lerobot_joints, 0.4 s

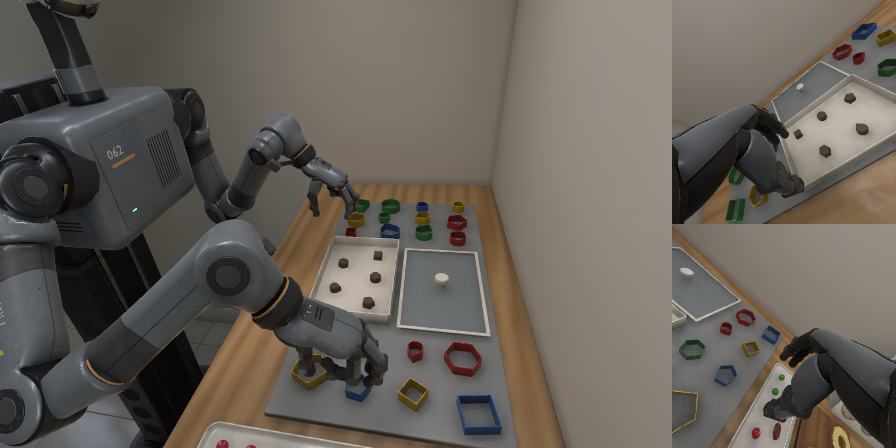R joints 16 37 -7 121 32 -90 23, 562 -273 164, -1 0 -100, 100 9 -1, 66, tips 17 6 124, 27 88 125, 6 88 125, -13 40 67. L joints 0 9 -22 140 -7 -104 22, 445 176 148, -1 0 -100, -100 -3 1, 62, tips 17 -6 124, 27 -85 125, 6 -85 125, -13 -40 67. Torso joints 666. Base. Camera 671 -593 606, -23 82 -53, 97 22 -9
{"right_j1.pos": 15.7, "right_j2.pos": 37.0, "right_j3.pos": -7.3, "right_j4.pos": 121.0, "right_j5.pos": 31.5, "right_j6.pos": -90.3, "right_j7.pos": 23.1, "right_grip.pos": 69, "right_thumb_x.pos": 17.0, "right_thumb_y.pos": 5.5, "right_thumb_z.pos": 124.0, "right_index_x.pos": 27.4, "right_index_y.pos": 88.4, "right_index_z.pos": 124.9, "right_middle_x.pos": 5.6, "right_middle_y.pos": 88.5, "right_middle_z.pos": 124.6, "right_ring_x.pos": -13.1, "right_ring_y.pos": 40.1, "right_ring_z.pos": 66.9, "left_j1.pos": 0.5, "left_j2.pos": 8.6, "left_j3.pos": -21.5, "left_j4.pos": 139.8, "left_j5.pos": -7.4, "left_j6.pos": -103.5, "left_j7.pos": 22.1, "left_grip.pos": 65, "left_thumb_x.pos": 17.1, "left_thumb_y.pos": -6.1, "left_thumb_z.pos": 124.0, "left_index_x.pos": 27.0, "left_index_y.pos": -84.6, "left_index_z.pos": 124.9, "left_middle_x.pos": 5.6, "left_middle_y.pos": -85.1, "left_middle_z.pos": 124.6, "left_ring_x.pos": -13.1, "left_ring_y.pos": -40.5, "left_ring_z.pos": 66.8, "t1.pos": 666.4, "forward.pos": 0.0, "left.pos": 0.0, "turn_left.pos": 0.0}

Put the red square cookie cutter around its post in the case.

{"right_j1.pos": 23.4, "right_j2.pos": 32.5, "right_j3.pos": -16.8, "right_j4.pos": 106.4, "right_j5.pos": 29.1, "right_j6.pos": -80.2, "right_j7.pos": 20.0, "right_grip.pos": 61, "right_thumb_x.pos": 17.1, "right_thumb_y.pos": 9.5, "right_thumb_z.pos": 123.9, "right_index_x.pos": 27.1, "right_index_y.pos": 85.0, "right_index_z.pos": 124.8, "right_middle_x.pos": 5.6, "right_middle_y.pos": 84.7, "right_middle_z.pos": 124.6, "right_ring_x.pos": -13.0, "right_ring_y.pos": 40.1, "right_ring_z.pos": 65.9, "left_j1.pos": -7.0, "left_j2.pos": 14.8, "left_j3.pos": -11.0, "left_j4.pos": 134.6, "left_j5.pos": 1.8, "left_j6.pos": -89.5, "left_j7.pos": 19.2, "left_grip.pos": 52, "left_thumb_x.pos": 17.1, "left_thumb_y.pos": -11.7, "left_thumb_z.pos": 124.1, "left_index_x.pos": 26.8, "left_index_y.pos": -78.6, "left_index_z.pos": 124.9, "left_middle_x.pos": 5.6, "left_middle_y.pos": -78.2, "left_middle_z.pos": 124.6, "left_ring_x.pos": -13.0, "left_ring_y.pos": -40.5, "left_ring_z.pos": 66.7, "t1.pos": 666.4, "forward.pos": -0.1, "left.pos": 0.0, "turn_left.pos": 0.0}
